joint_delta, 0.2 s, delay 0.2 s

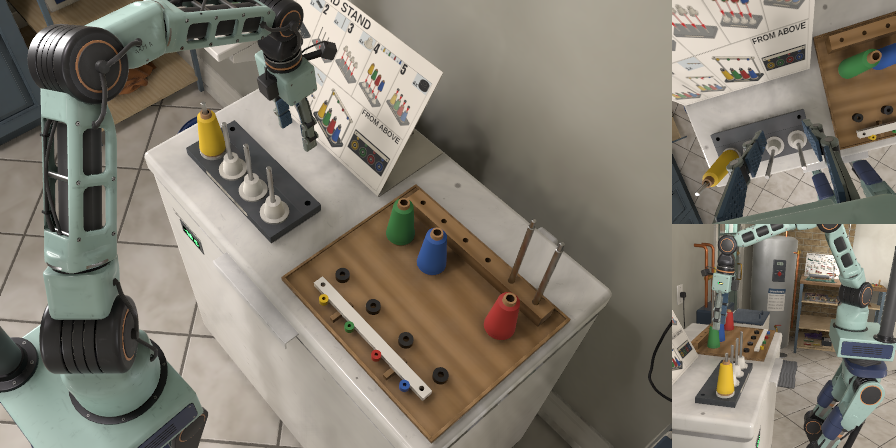R joints -46 34 -39 90 23 59 7, 556 168 205, 9 -1 -100, -9 -100 0, 64. Torso joints 399. Base. Camera -35 -553 1209, 40 42 -82, 72 -70 -1

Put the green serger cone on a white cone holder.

R605516494490522499384500 B500500500
